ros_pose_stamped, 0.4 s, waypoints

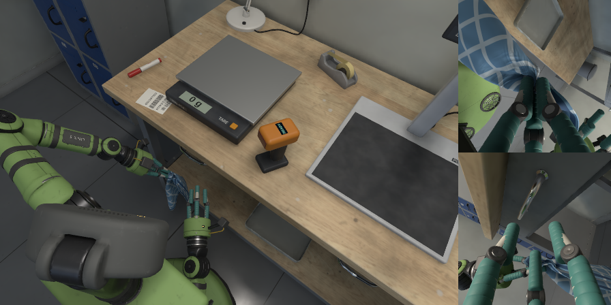R 361 121 752, 76 63 13, 61 -63 -48, 37. L 366 275 683, 42 -58 -69, 81 -10 58, 5. Camera 92 -179 1616, 44 31 -84, 61 -79 3
right_pose: {position: {x: 0.3605, y: 0.1211, z: 0.7518}, orientation: {x: -0.657, y: -0.060, z: -0.620, w: 0.425}}
right_gripper: {position: 0.0369}
left_pose: {position: {x: 0.3662, y: 0.2753, z: 0.6830}, orientation: {x: 0.741, y: 0.544, z: -0.002, w: 0.393}}
left_gripper: {position: 0.0046}

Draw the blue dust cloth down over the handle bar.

right_pose: {position: {x: 0.3605, y: 0.1203, z: 0.7573}, orientation: {x: -0.640, y: -0.054, z: -0.629, w: 0.437}}
left_pose: {position: {x: 0.3997, y: 0.2481, z: 0.6636}, orientation: {x: 0.530, y: 0.708, z: -0.118, w: 0.450}}
left_gripper: {position: 0.0018}
